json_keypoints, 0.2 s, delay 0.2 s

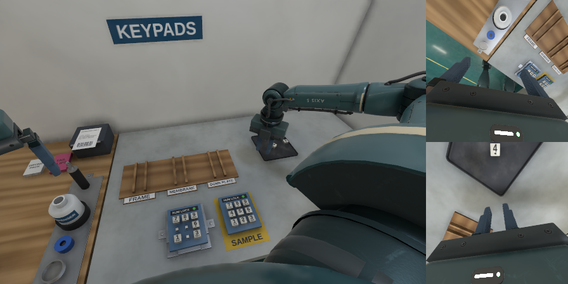R 364 -499 68, 0 0 -100, -93 -37 0, 26. L 452 95 273, 0 0 -100, 0 -100 0, 110. Base. Head -39 42. Camera 95 -52 541, 58 -46 -67, -62 -78 0
{"right": {"points": [364.3, -499.1, 188.5, 385.6, -490.8, 68.5, 343.1, -507.5, 68.5]}, "left": {"points": [452.2, 94.7, 393.3, 452.2, 29.7, 273.3, 452.2, 159.7, 273.3]}, "base": [0.0, 0.0, 0.000], "head": [-0.674, 0.734]}

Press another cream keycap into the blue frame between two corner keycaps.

{"right": {"points": [381.1, -590.4, 167.6, 403.4, -587.5, 47.5, 358.5, -595.7, 47.6]}, "left": {"points": [452.1, 94.6, 393.3, 452.1, 29.6, 273.3, 452.0, 159.6, 273.3]}, "base": [0.0, 0.1, 0.000]}
